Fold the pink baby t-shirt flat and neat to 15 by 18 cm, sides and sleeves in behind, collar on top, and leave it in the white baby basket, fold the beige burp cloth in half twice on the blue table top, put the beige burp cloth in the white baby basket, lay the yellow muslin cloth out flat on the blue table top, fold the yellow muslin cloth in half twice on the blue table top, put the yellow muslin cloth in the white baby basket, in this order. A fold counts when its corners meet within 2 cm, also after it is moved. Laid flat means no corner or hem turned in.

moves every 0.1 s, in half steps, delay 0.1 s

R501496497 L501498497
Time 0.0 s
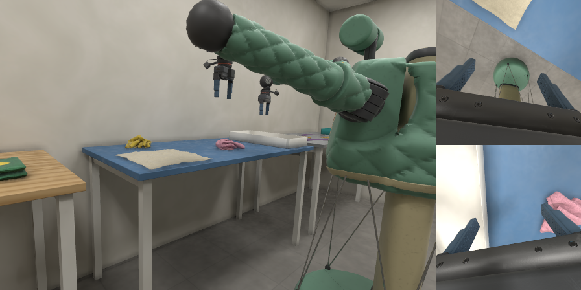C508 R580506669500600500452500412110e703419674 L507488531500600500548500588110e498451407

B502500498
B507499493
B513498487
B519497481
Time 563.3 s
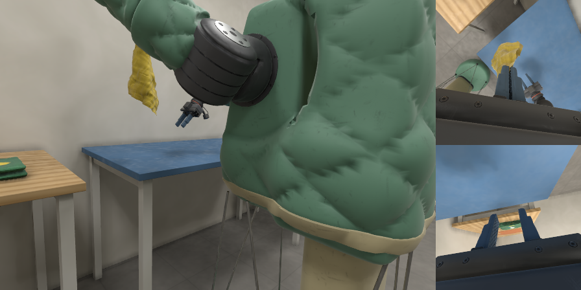C508 R454522550449570450571501430039e608490591 L415427518483599504521499598002e396399394

R489486492489502510500 L502498495503534501500
R491488491489502510500 L502498495503534501500
R491490491491500509500 L500498496503534501500
R492490493493500508500 L503496496504534503500
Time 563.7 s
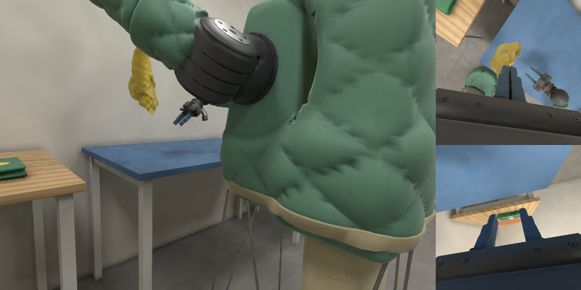C508 R452520549444563446570500429039e609492590 L415427518484598509543498590002e393401392

R493490494493500508500 L502498495502534504500e491516504
R495492494 L502498495502536504500
R497494495498500501500 L503496496502534504500
R500496496498500501500 L503498496503530505500
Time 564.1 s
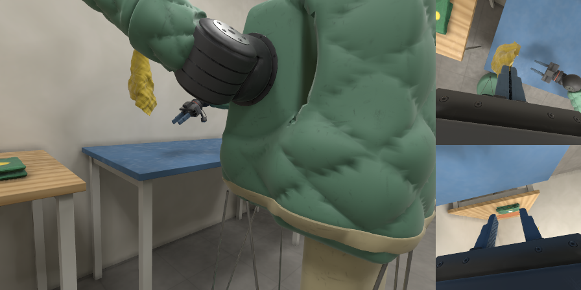C508 R451519548442558443570500429039e609494590 L416426517485598516567499574002e391404391

R501498497 L502498495504530505500
L502496495504526503500
L500496496502520504500
L501498497501514502500
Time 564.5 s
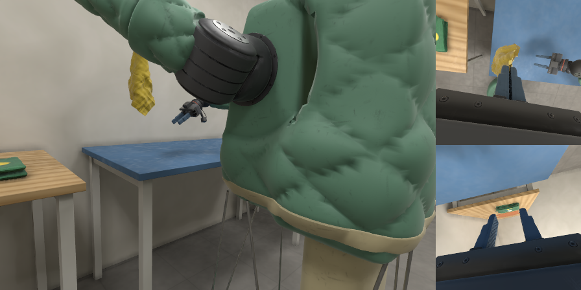C508 R451519548442557442570500429039e609495590 L416426517485597520579499561002e389407389

L501498497501508502500
hold
hold
hold
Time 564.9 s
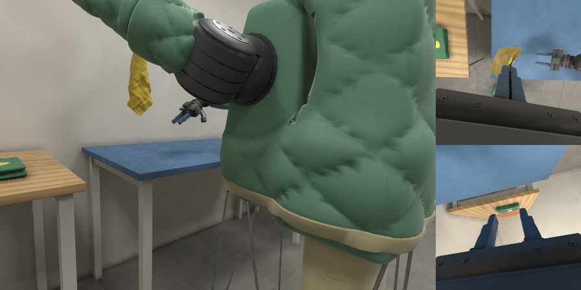C508 R451519548442557442570500429039e609495590 L416427517485597521582500557002e388408389

hold
R497496495
hold
hold
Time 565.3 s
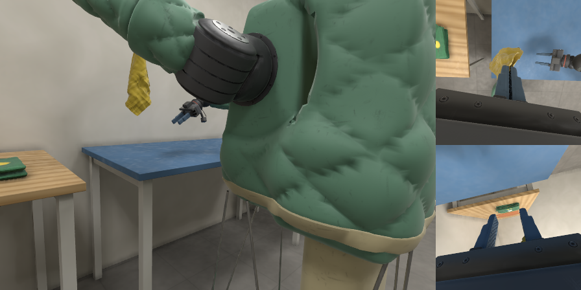C508 R451519548442557442570500429039e609495590 L416427517485597521582500557002e388408389

hold
hold
hold
hold
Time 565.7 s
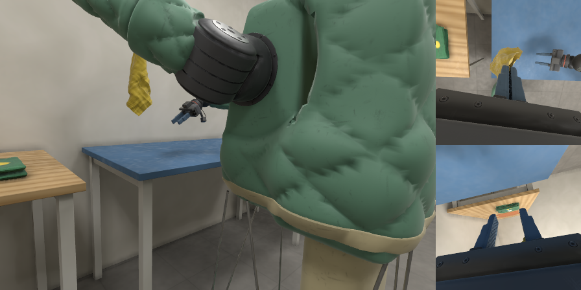C508 R451519548442557442570500429039e609495590 L416427517485597521582500557002e388408389

hold
hold
hold
hold
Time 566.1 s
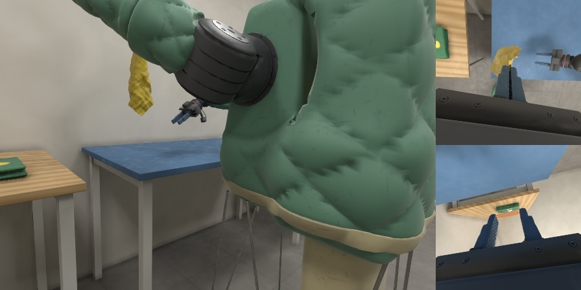C508 R451519548442557442570500429039e609495590 L416427517485597521582500557002e388408389

hold
hold
hold
hold
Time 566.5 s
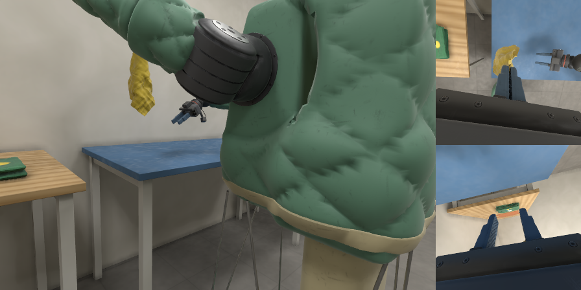C508 R451519548442557442570500429039e609495590 L416427517485597521582500557002e388408389

R493486494
R485474492
R475456490499500503500
R468440489e457484507
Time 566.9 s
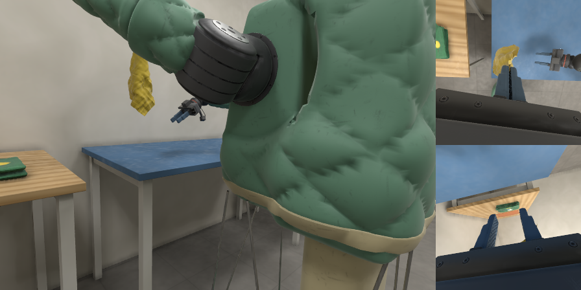C508 R449516547441557442570500429039e605494591 L416427517485597521582500557002e388408389

R460426486497500504500e448478507 Le501500511
R456418483497500504497
R454416482497500504497
R455418484497502504500
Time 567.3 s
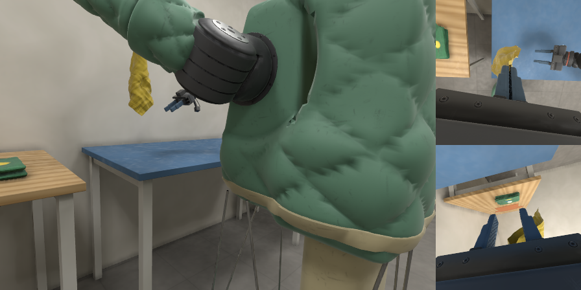C508 R439498545440554441570500429036e595488592 L416427517485597521582500557002e389407389

R455416484497502504500e435474502
R456420486496500502500e436472501
R459424484497500504500e440478500
R464434486497500504500e446480499
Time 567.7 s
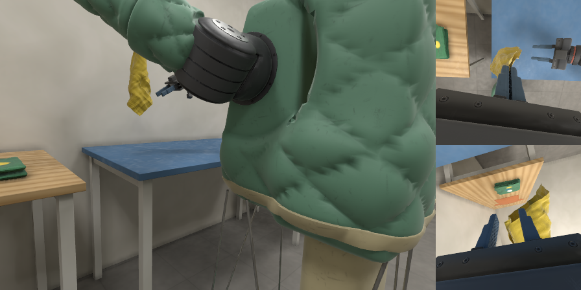C508 R430483542439552440570500429036e584481593 L416427517485597521582500557002e389407389

R475450490e459486497
R483468493
R493482494
hold
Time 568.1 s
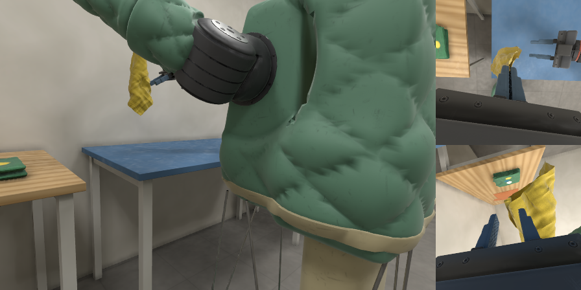C508 R425474541439551440570500429036e579478592 L416426517485597521582500557002e389407389

hold
R501496497
hold
hold
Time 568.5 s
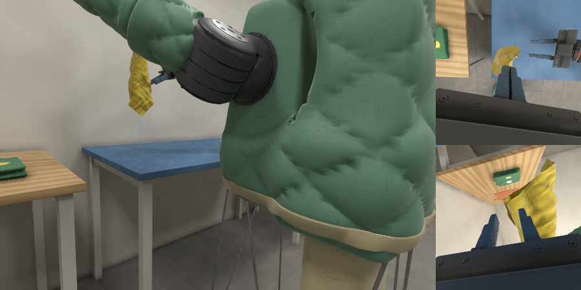C508 R425473541438550440570500429036e579478592 L416427517485597521582500557002e389407389

hold
hold
hold
R493498490495500504494
